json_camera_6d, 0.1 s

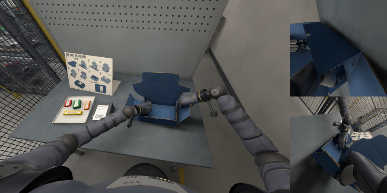R 238 65 660, 3 42 91, -99 -9 7, 0, tips 15 33 124, 21 49 124, 4 47 124, -12 46 121, -28 49 109. L 8 72 783, 1 -27 96, -98 -21 -4, 0, tips 16 -40 123, 18 -53 126, 3 -48 124, -12 -45 120, -28 -48 109. Base. Head 4 51. Camera 681, 0 -63 -77
{"right": {"position": [0.238, 0.065, 0.660], "rotation": [-0.107, 0.902, -0.418, -0.994, -0.086, 0.071], "gripper": 0.000, "thumb": [0.015, 0.033, 0.124], "index": [0.021, 0.049, 0.124], "middle": [0.004, 0.047, 0.124], "ring": [-0.012, 0.046, 0.121], "little": [-0.028, 0.049, 0.109]}, "left": {"position": [0.008, 0.072, 0.783], "rotation": [-0.212, 0.939, 0.269, -0.977, -0.208, -0.044], "gripper": 0.000, "thumb": [0.016, -0.040, 0.123], "index": [0.018, -0.053, 0.126], "middle": [0.003, -0.048, 0.124], "ring": [-0.012, -0.045, 0.120], "little": [-0.028, -0.048, 0.109]}, "base": [0.000, 0.000, 0.000], "head": [0.076, 0.889]}

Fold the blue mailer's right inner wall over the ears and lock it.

{"right": {"position": [0.222, 0.065, 0.666], "rotation": [-0.103, 0.897, -0.429, -0.994, -0.078, 0.076], "gripper": 0.000, "thumb": [0.016, 0.052, 0.118], "index": [0.020, 0.043, 0.122], "middle": [0.004, 0.046, 0.124], "ring": [-0.012, 0.046, 0.121], "little": [-0.028, 0.049, 0.109]}, "left": {"position": [0.012, 0.081, 0.791], "rotation": [-0.216, 0.942, 0.257, -0.976, -0.211, -0.049], "gripper": 0.000, "thumb": [0.018, -0.067, 0.110], "index": [0.019, -0.034, 0.118], "middle": [0.004, -0.043, 0.121], "ring": [-0.012, -0.045, 0.120], "little": [-0.028, -0.048, 0.109]}, "base": [0.000, 0.000, 0.000], "head": [0.075, 0.889]}
